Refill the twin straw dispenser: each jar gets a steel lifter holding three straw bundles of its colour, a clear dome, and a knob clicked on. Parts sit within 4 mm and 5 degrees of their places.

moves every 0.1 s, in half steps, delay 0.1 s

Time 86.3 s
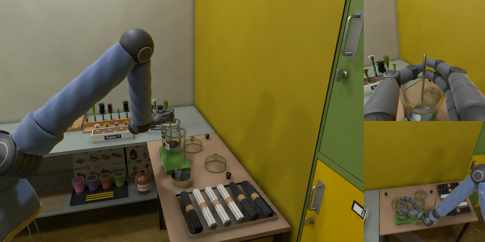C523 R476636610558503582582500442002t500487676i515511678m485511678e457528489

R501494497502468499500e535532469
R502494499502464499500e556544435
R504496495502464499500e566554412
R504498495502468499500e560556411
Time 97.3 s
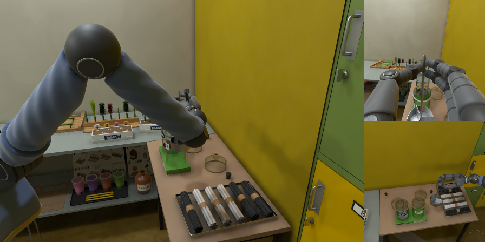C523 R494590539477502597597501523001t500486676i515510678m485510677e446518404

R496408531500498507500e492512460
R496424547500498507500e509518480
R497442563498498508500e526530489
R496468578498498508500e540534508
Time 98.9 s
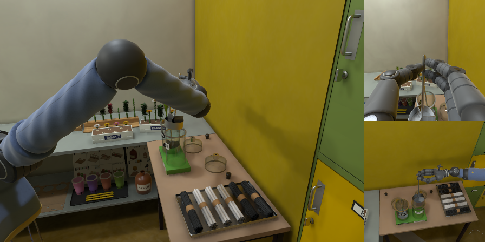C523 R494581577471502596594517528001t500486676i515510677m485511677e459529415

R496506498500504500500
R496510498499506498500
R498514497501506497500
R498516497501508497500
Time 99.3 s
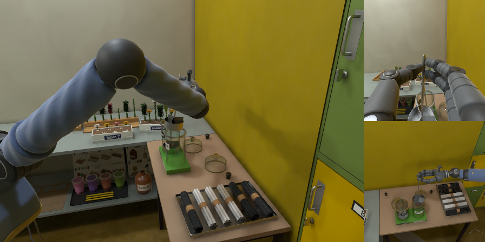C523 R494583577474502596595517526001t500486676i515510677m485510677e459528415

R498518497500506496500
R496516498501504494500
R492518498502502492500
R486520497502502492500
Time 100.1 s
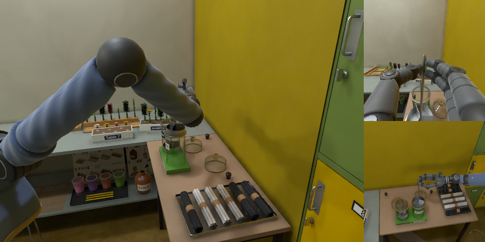C523 R491593575478502598598506521001t500486676i515510677m485510677e459528416

R481568495503500489500e532536513
R485578495e540548515
R491586496501498497500e546558516
R494590499e547566515
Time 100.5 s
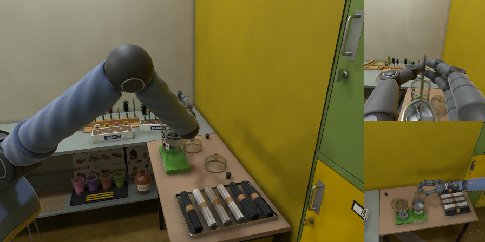C523 R487608575479502598598499521001t500486676i515510678m485510677e464533419

R496590498e546568514
R496580498e541564512
R496566498
R497550499
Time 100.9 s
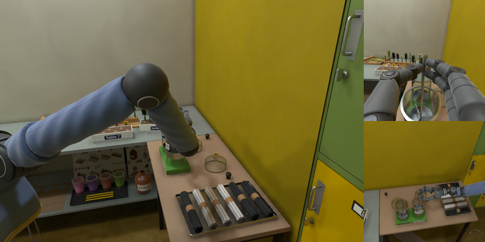C523 R487627575478502598598499522001t500486676i515510678m485510677e473546422

R497536499
R496520498
R496508498
R496500500499500498500
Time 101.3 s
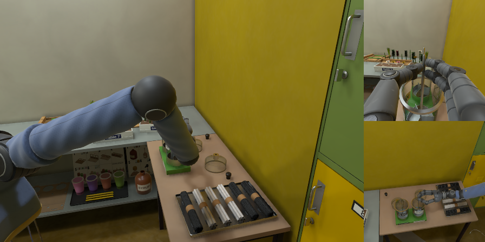C523 R487636575478502598598499522001t500486676i515510677m485510677e477553422

Rt500515493i500488495m500489495
R497496499t500505498i500496499m500496499
Rt500499500i500501500m500501500
Rt500498500i500502500m500502500
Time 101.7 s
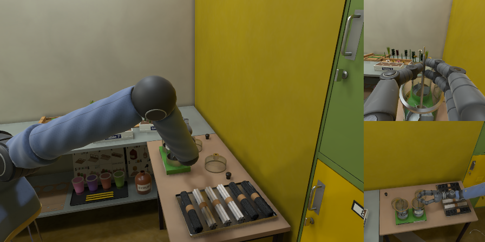C523 R487637575478502598598499522003t500485676i515511678m485511678e477553423

Rt500497500i500503500m500503500
Rt500496500i500504500m500504500
Rt500492500i500508500m500508500
Rt500495500m500508500
hold
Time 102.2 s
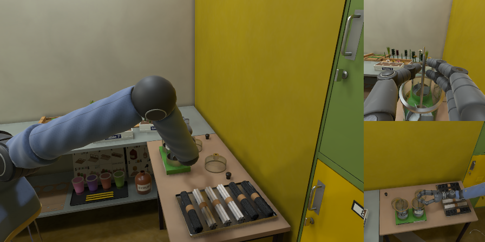C523 R487637575478502598598499522013t500480676i515516678m485516678e477553423

Ri500503500
hold
hold
R497490495
R501480490
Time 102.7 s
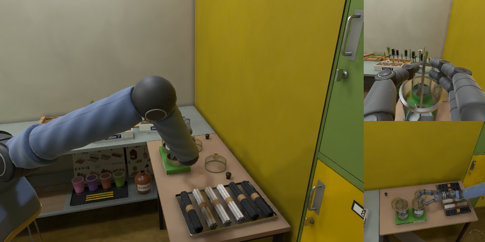C523 R487637575478502598598499522022t500477676i515521678m485521678e477553423

R505472481497500507500
R513472471492500514500t500495500i500505500m500505500e484474486
R522476460486502523500t500492500i500508500m500508500e479468485
R532484452482502532500e478470480
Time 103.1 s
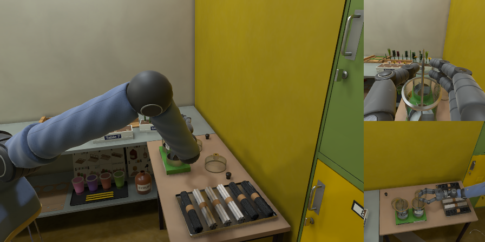C523 R489633571478504597598504522023t500476676i515522678m485522678e474548421

R541496444477502543500
R547506440471502548500
R553516437469506552500
R554522436467508553500
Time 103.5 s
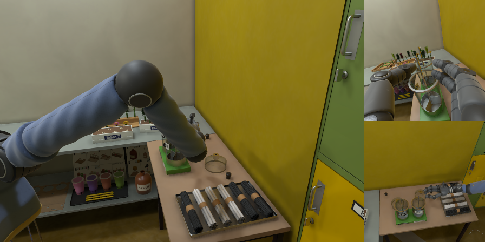C523 R497632560477513596592535517037t500469676i515529678m485529678e469541416

R553524437467510553500e496500482
R554526438464512553500
R554526438464514553500
R554528438464516553500
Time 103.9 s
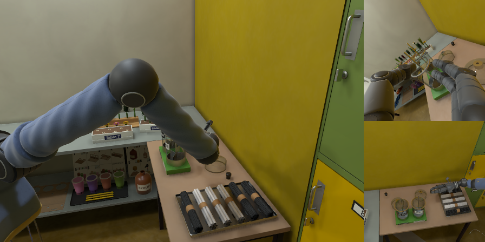C523 R509638546476527593571570498037t500469676i515529678m485529678e466539411

R554530438465518550500
R553528441464520548500
R554530438464522548500
R552530440466522547500
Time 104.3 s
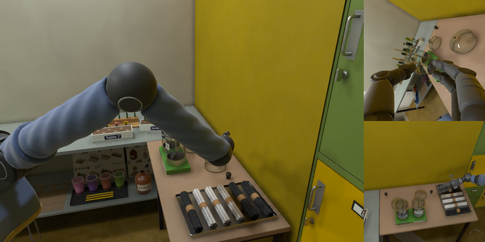C523 R521645533474541588539587471038t500469676i515529678m485529678e466541407

R552532440466526547500
R553532441465528545500e513524499
R551532442464530544500
R551534442463530542500
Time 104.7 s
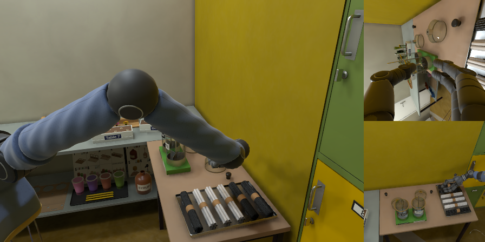C523 R533653520473552581500584446038t500469676i515529678m485529678e467544404

R550534441463532542500
R552534440464534541500
R553534441463536539500
R551536442464538537500
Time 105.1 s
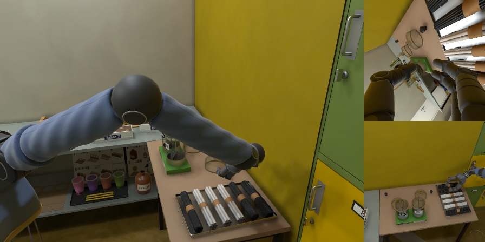C523 R544661508473563572462562431038t500469676i515529678m485529678e469548404

R551536442463540535500
R551538442462540533500
R551538442463542532500
R550540443464544529500
